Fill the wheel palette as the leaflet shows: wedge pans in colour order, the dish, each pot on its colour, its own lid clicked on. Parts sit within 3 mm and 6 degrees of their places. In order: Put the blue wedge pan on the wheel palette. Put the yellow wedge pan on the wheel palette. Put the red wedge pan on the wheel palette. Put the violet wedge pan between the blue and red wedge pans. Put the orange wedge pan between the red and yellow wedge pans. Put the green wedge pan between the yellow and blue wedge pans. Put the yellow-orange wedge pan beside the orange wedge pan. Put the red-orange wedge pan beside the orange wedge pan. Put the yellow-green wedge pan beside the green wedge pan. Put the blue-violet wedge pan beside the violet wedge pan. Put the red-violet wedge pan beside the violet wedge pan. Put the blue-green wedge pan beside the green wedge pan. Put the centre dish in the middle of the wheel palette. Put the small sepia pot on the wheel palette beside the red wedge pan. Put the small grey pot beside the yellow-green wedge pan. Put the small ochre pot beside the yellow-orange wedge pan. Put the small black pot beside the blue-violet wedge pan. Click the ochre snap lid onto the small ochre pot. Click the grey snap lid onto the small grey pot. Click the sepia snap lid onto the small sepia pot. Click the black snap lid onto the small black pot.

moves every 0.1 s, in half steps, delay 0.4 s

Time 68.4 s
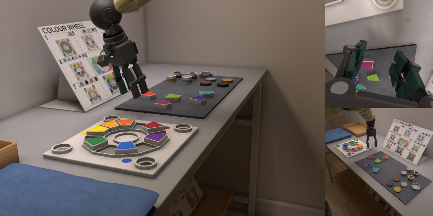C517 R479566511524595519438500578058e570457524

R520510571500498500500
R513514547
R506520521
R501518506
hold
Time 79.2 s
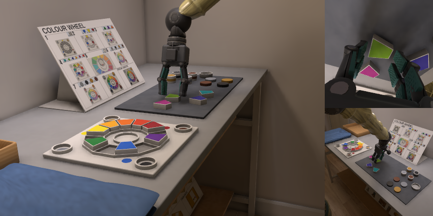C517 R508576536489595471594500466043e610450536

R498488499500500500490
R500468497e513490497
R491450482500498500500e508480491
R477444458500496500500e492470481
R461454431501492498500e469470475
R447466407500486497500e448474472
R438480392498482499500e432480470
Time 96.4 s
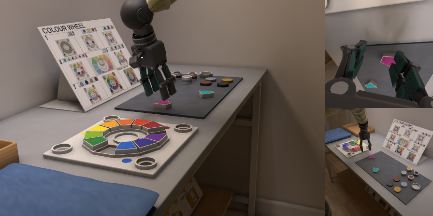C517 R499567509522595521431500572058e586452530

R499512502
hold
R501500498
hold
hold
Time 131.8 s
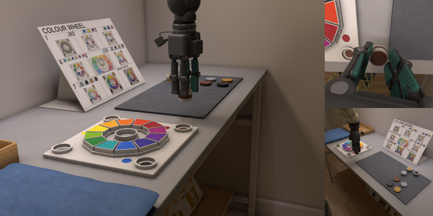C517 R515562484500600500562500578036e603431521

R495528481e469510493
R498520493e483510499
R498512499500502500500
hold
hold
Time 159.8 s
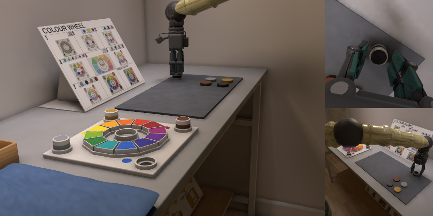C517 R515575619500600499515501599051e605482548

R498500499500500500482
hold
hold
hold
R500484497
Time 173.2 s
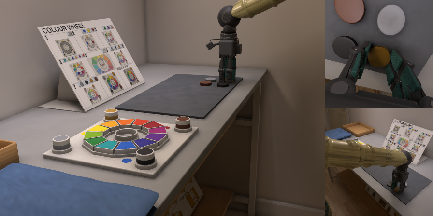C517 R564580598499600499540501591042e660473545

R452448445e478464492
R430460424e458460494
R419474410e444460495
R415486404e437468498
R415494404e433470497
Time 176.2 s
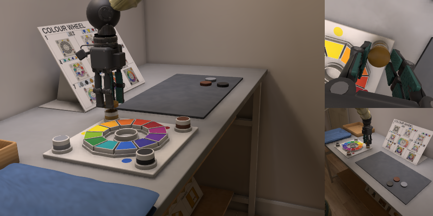C517 R464568489500600501540500591042e562446511

hold
hold
hold
R502500501
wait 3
R500502500498500499500
R502506501
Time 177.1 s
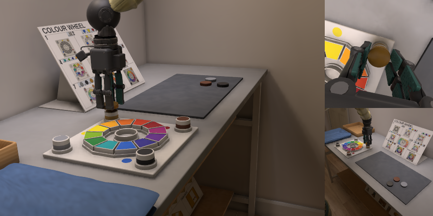C517 R464569489500600501540500591042e562446511

R500508503497500500500
R502510501
R500510500
R500510497
R500510497
R500510500e496510505
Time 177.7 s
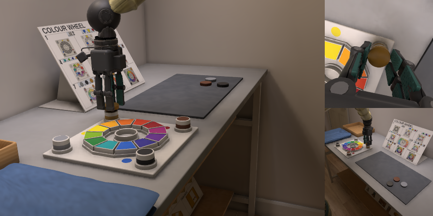C517 R464570489500600499540501591042e563447512

R500510500
R500508500
R501510498
R500514500
R500520500
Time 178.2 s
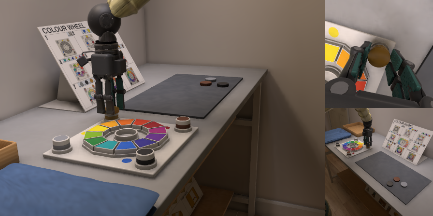C517 R464573489500600499540501591042e562449513

R500524500
R500524500
hold
R500520500
R502516501
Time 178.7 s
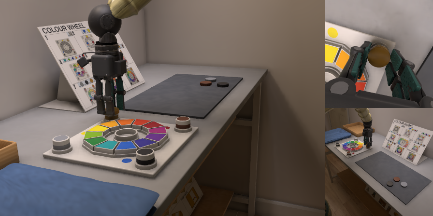C517 R464573489499600499540501591042e561449513

R502510501
R500508500
hold
hold
R500500500500500500500
hold
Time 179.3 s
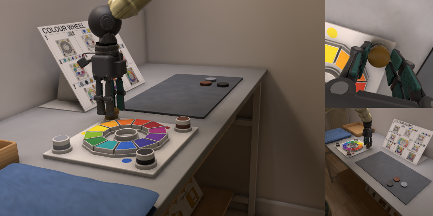C517 R464574489499600499540501591042e561449513

hold
hold
R500500500500500500514
hold
hold
R498500499
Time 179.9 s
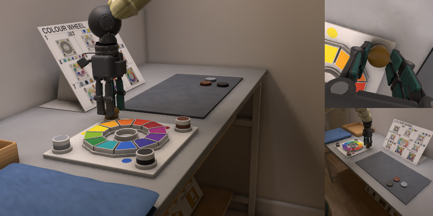C517 R464574489499600499540501591042e561449513

R498498499
R502486501501500498500
R508472506
R521468525501500498500
R539474550e548490529
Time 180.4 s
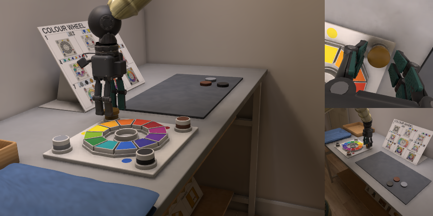C517 R464574489499600499540501591056e561449513

R557484578e568498546
R570492597e582500552
R575496604e587504551
R577496605e587508548
R577500602e587510546
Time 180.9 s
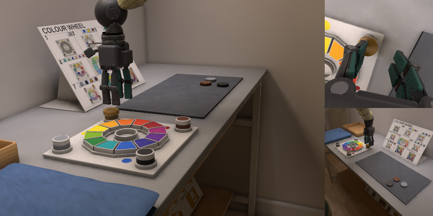C517 R470567497500600500540500592056e568445515

R575500604e585512541
R577500605e583516537
R577498605e584518533
R576498606e581520531
R575500604e578522528
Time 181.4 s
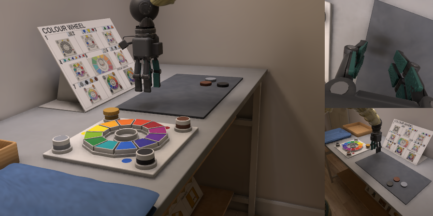C517 R493567529500600500540500592056e596448531

R575500604e576524524
R574498605e572526520
R575498604e568528518
R574498605e565528515
R575500604e558528514
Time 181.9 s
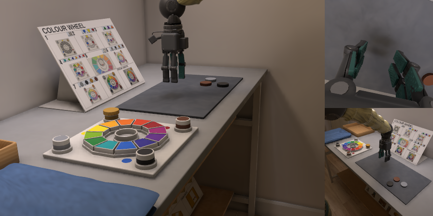C517 R514567558500600500540500592056e620454540

R575502604e552528512
R572506598e545530511
R566512593e535532511
R554520576
R538530555
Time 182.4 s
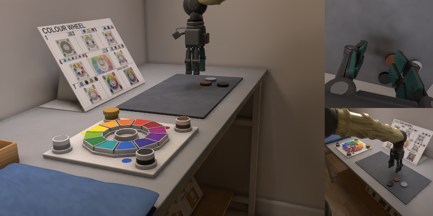C517 R533567584500600499540501591056e634461544

R520532529
R505528509
R498516499
hold
hold
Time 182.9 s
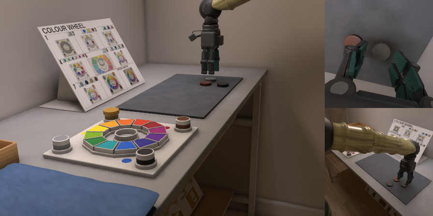C517 R548574605501600499540500591056e643470547

hold
hold
hold
R498506499
R498512496499500502500
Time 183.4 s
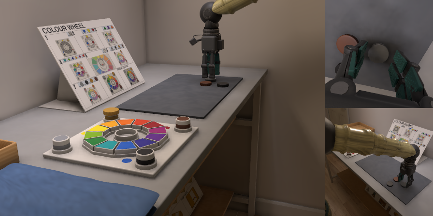C517 R548576605501600500540500591056e642470547

R498516496
R500514500
R500508500502500501500
hold
hold
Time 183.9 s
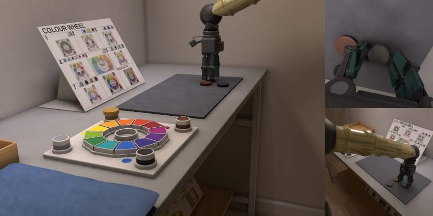C517 R548579605500600499540501591056e641471547

hold
hold
hold
R500498497
R498498496
hold
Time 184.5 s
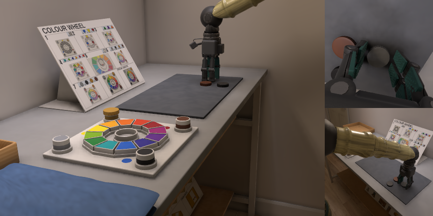C517 R548580605500600500540500591056e642472548

hold
hold
R500498500500500500477
hold
hold
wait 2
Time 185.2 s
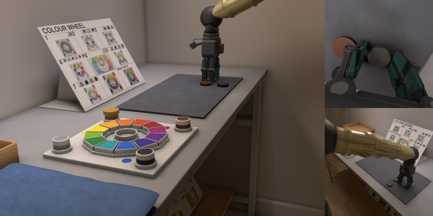C517 R548580605500600500540500591056e641472547

hold
R500486497e506500499
R498466496e511492496
R490450484e508482494
R476442460e503472490
R459450433e492466488
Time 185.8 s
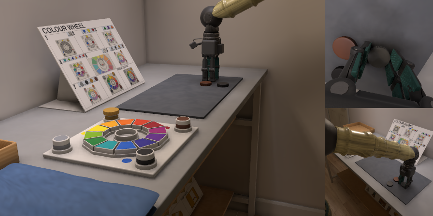C517 R548580605500600500540500591042e641472547

R443462409e476462488
R433478396e465466489
R431490392e455468489
R431498392e451472488
R432498394e445474488
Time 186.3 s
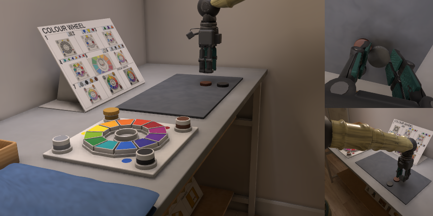C517 R543568597499600500540500591042e643466545

R432502394e439474486
R431500392e434472482
R430498390e431472480
R431498392e427476479
R433500393e424478476
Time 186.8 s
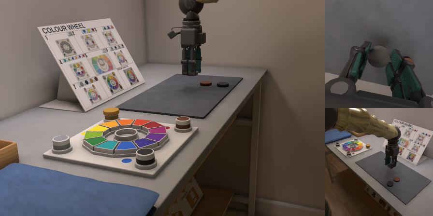C517 R523565566500600500540500591042e627454541

R433500393e422480472
R430498393500500500500e419480467
R433500393e416482464
R430500393e418484461
R432500394e418488458
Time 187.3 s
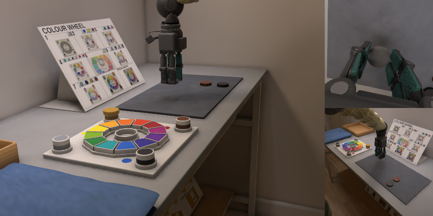C517 R506565539500600500540500591042e611448535

R432500394e418490455
R430498393e419490451
R433498393e418494448
R434500394e421498445
R432498394e421500442
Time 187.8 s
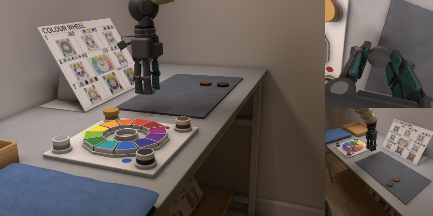C517 R487566510500600501540499591042e587443524

R430500393e422504441
R430500393e424506438
R432500394e427510435
R436502398e431512436
R440502404e436514437
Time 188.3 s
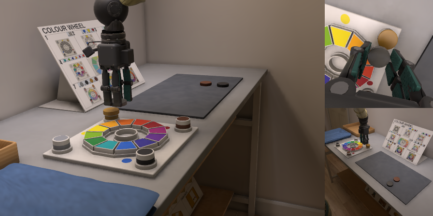C517 R466565477500600500540499591042e560442506

R445502416e445516444
R456504430
R468508451
R480512471
R491514485
